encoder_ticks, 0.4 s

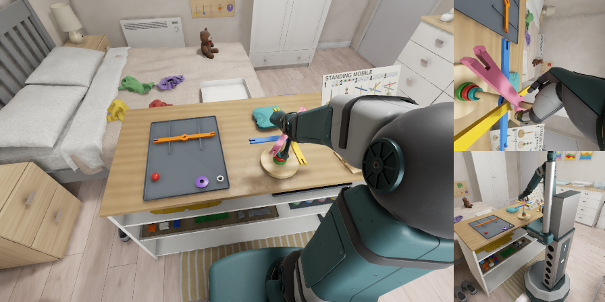R joints 10 -2 136 -10 -57, 531 -103 1019, 38 -58 -72, 85 53 2, 33, tips 15 14 125, 15 80 126, 6 44 74. Torso joints 577. Base. Head -6 50. Camera 16 166 1525, 64 -6 -77, -10 -100 0
2161,2031,3596,1936,1400,33,15,14,125,15,80,126,6,44,74,577,0,0,2048,1985,2617

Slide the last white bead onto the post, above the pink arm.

2199,2077,3497,1988,1391,33,15,13,125,15,80,126,6,44,74,577,0,0,2048,1985,2616
